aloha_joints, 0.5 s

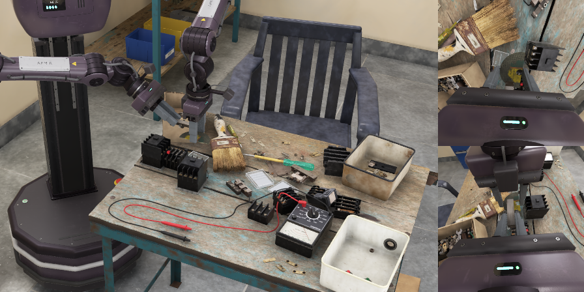R joints 60 10 -95 96 -12 -47 -100, 460 229 143, 56 62 -56, 74 -67 -1, 16. L joints 96 49 -111 91 -73 3 -1, 509 281 114, 0 0 -100, 74 -67 0, 49. Torso joints 690. Camera 1922 -282 1086, -76 34 -55, 38 92 5
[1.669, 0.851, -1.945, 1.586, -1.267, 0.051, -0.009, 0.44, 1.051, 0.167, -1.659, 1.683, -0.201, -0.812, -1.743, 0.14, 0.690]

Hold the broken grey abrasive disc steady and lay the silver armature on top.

[1.669, 0.851, -1.945, 1.588, -1.268, 0.050, -0.007, 0.37, 1.049, 0.059, -1.666, 1.496, -0.181, -0.735, -1.758, 0.09, 0.690]
